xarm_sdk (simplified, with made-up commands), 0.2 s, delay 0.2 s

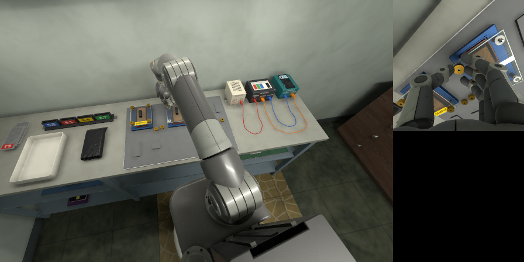R 776 40 71, 1 1 -100, -79 -61 -1, 20, tips 0 -21 176, 30 14 176, 0 22 179, -30 16 177. Camera 5 132 894, 50 -20 -84, -36 -93 0
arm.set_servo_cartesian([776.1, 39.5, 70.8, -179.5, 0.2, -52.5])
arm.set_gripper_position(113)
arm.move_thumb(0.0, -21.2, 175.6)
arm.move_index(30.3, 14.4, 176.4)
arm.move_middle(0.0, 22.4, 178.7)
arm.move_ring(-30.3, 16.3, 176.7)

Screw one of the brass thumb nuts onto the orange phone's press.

arm.set_servo_cartesian([775.4, 39.4, 70.8, -179.9, 0.1, -70.4])
arm.set_gripper_position(157)
arm.move_thumb(0.0, -25.8, 175.8)
arm.move_index(30.3, 19.0, 176.4)
arm.move_middle(0.0, 26.9, 178.8)
arm.move_ring(-30.3, 20.9, 176.7)
